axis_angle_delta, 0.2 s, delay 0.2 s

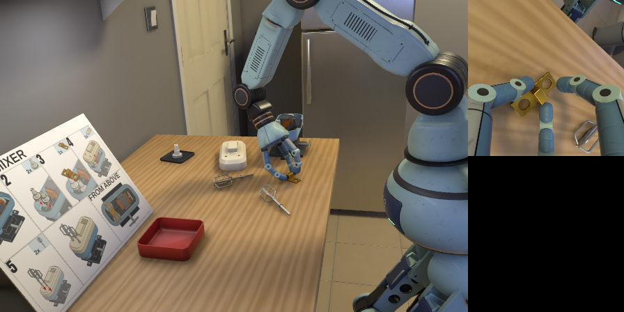R 302 -147 25, -43 37 -82, 24 93 29, 33, tips 0 -25 146, 20 11 146, -21 13 147. Base. Camera 327 1018 550, 10 -92 -37, -99 -8 -7

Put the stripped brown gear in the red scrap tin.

position: 0.0 -0.3 2.6; rotation: -0.54 -0.84 0.01 0.7; gripper: 3.3; thumb: 0.0 0.0 0.0; index: 0.1 0.1 0.0; middle: 0.1 -0.1 0.0
base: 0.0 0.0 0.0
